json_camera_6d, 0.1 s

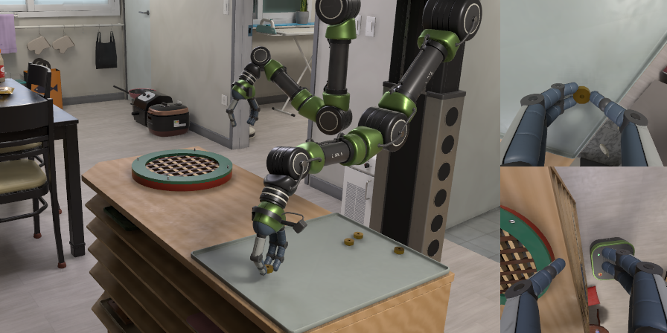R -27 -163 2190, -3 95 32, 84 -15 53, 54, tips 0 -36 146, 12 35 146, -12 35 147. L 38 222 1339, -3 95 31, -55 24 -80, 16, tips 0 17 144, 12 -16 146, -12 -17 146. Base. Camera 1527, 3 -95 -32
{"right": {"position": [-0.027, -0.163, 2.190], "rotation": [-0.548, -0.282, 0.787, 0.836, -0.146, 0.529], "gripper": 0.054, "thumb": [0.000, -0.036, 0.146], "index": [0.012, 0.035, 0.146], "middle": [-0.012, 0.035, 0.147]}, "left": {"position": [0.038, 0.222, 1.339], "rotation": [0.835, 0.199, -0.513, -0.549, 0.244, -0.799], "gripper": 0.016, "thumb": [0.000, 0.017, 0.144], "index": [0.012, -0.016, 0.146], "middle": [-0.012, -0.017, 0.146]}, "base": [0.000, 0.000, 0.000]}

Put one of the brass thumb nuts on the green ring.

{"right": {"position": [-0.027, -0.164, 2.191], "rotation": [-0.548, -0.282, 0.788, 0.836, -0.145, 0.529], "gripper": 0.054, "thumb": [0.000, -0.036, 0.146], "index": [0.012, 0.034, 0.147], "middle": [-0.012, 0.035, 0.147]}, "left": {"position": [0.031, 0.176, 1.377], "rotation": [0.832, 0.199, -0.517, -0.554, 0.248, -0.795], "gripper": 0.001, "thumb": [0.000, 0.005, 0.140], "index": [0.012, -0.007, 0.143], "middle": [-0.012, -0.006, 0.142]}, "base": [0.000, 0.000, 0.000]}
